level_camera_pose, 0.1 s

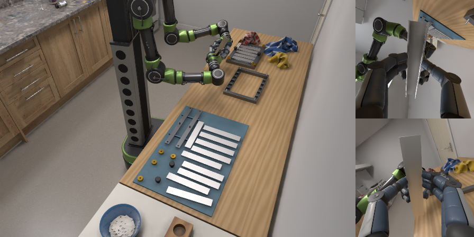R 256 799 1442, 43 -13 89, 85 37 -36, 27, tips 0 -23 145, 12 22 146, -12 22 146. L 251 842 1474, -47 10 -88, 83 38 -40, 27, tips 0 22 145, 12 -22 146, -12 -22 146. Base. Camera 1904, 0 69 72, 100 0 0
R564700611543487589585537464027t500500500i500500500m500500500 L563711619453510412583538460027t500500500i500500500m500500500 B500500500

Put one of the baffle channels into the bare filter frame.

R564700611543488589585537464033t500497500i500504500m500504500 L563711619453510412583538460012t500484494i500512496m500512496
